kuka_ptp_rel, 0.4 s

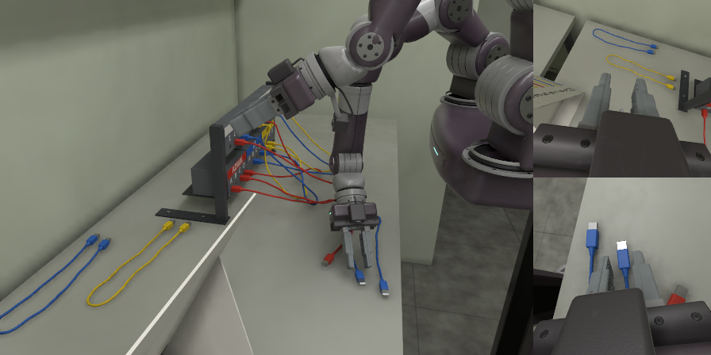R joints -34 49 49 80 -77 -44 5, 275 141 31, -23 66 -71, 95 32 -1, 27. L joints 14 -1 19 135 -8 -31 3, 475 274 360, 83 13 -54, 14 -99 -1, 28. Torso joints 785. Base. Camera 265 902 563, 24 -88 -41, -97 -26 -1

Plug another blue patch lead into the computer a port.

R: PTP_REL {A1 -0.40, A2 3.00, A3 -0.23, A4 -2.52, A5 0.66, A6 -0.03, A7 -0.35}
L: PTP_REL {A1 0.07, A2 0.07, A3 0.00, A4 -0.06, A5 -0.13, A6 0.01, A7 0.09}
